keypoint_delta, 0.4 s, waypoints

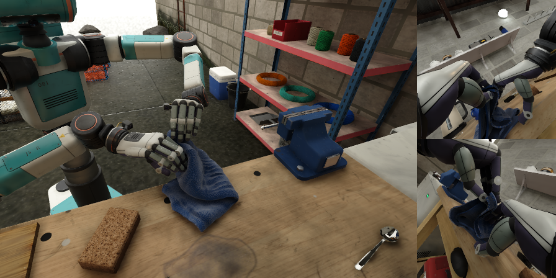R -74 368 400, 64 74 -19, 71 -67 -21, 58, tips 15 11 122, 21 84 123, 4 84 123, -12 85 120, -28 85 105. L -72 303 435, -9 47 -88, 3 88 47, 0, tips 16 -39 122, 21 -53 121, 4 -49 124, -13 -47 119, -28 -50 106. Camera 566, 1 58 82, 100 -2 0

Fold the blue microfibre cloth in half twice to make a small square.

R522493502501500494502491486t500500501i500501500m500500500r500500500l500500500 L499501500t506461475i498523488m502514492r500499500l500500500
